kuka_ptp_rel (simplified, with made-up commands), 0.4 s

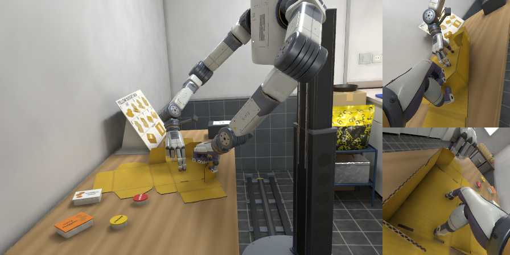R joints 45 25 -84 70 -90 39 119, 475 -34 815, 1 1 -100, 2 100 1, 94, tips 15 -8 124, 24 101 126, 7 101 124, -10 41 64, -21 40 58. L joints 52 54 -110 97 53 9 -1, 406 147 854, 15 -28 -95, -43 85 -32, 0, tips 18 -26 107, 19 -35 73, 6 -43 75, -10 -40 66, -21 -39 59. Torso joints 875. Base. Camera 633 1199 1275, -17 -96 -24, -98 19 -7

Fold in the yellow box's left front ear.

R: PTP_REL {A1 0.04, A2 0.04, A3 -0.11, A4 0.23, A5 -0.23, A6 -0.09, A7 0.33}
R: GRIP(92.1)
R: SET_ring({ring_x 0.0, ring_y 0.1, ring_z 1.2})
R: SET_little({little_x -0.3, little_y 0.0, little_z 0.9})
L: PTP_REL {A1 12.94, A2 -12.85, A3 -16.17, A4 -3.92, A5 -7.48, A6 6.05, A7 11.59}
L: SET_index({index_x 1.1, index_y 0.1, index_z -0.5})
